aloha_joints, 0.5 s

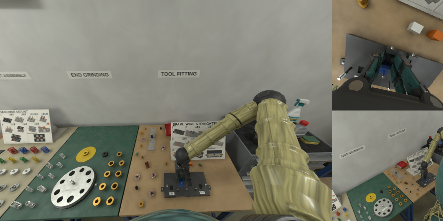R joints 103 51 39 138 -117 -58 105, 433 -218 924, -1 -1 -100, -24 -97 1, 28. Torso joints 836. Base. Head -17 36. Camera 134 -26 1700, 78 -24 -58, -29 -96 0
[1.789, 0.884, 0.677, 2.404, -2.045, -1.009, 1.836, 0.25, 0.836, 0.000, 0.000, 0.000, -0.299, 0.621]

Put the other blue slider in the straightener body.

[1.938, 0.968, 0.682, 2.423, -1.881, -1.048, 1.777, 0.25, 0.836, 0.000, 0.000, 0.000, -0.296, 0.621]
